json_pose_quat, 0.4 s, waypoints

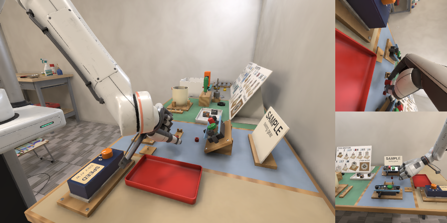R 640 253 49, 48 60 -64, -78 62 0, 6, tips 22 46 177, 22 83 179, 9 63 94, -14 59 84, -31 58 76. Base. Camera 799 -226 340, -33 88 -34, 94 34 -3
{"arm": {"position": [0.640, 0.253, 0.049], "rotation": [0.381, -0.394, 0.816, 0.184], "gripper": 0.006, "thumb": [0.022, 0.046, 0.177], "index": [0.022, 0.083, 0.179], "middle": [0.009, 0.063, 0.094], "ring": [-0.014, 0.059, 0.084], "little": [-0.031, 0.058, 0.076]}, "base": [0.000, 0.000, 0.000]}

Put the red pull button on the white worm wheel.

{"arm": {"position": [0.622, 0.265, 0.073], "rotation": [0.377, -0.405, 0.811, 0.190], "gripper": 0.000, "thumb": [0.022, 0.053, 0.176], "index": [0.023, 0.077, 0.177], "ring": [-0.015, 0.059, 0.084], "little": [-0.030, 0.058, 0.076]}}
